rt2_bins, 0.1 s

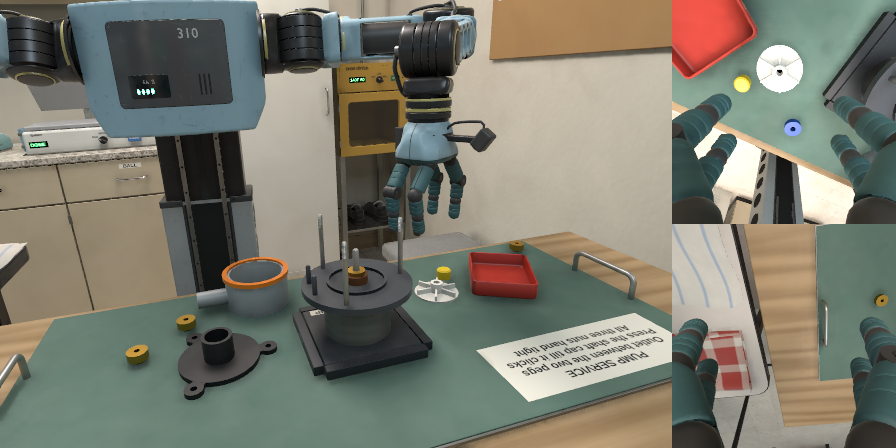R 470 -233 243, 0 0 -100, 0 100 0, 112, tips 19 -66 131, 19 66 131, -19 66 131, -19 -66 131. L 410 364 125, 1 0 -100, 60 -80 1, 76, tips 18 45 129, 19 -48 131, -19 -49 131, -19 49 131. Base. Camera 966 146 322, -93 15 -33, 17 98 -4

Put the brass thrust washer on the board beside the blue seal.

0 128 128 128 128 128 128 0 128 128 128 128 128 128 128 128 128 128 128 128 133 118 138 128 128 128 145 128 124 124 128 133 123 128 132 123 128 124 123 128 128 128
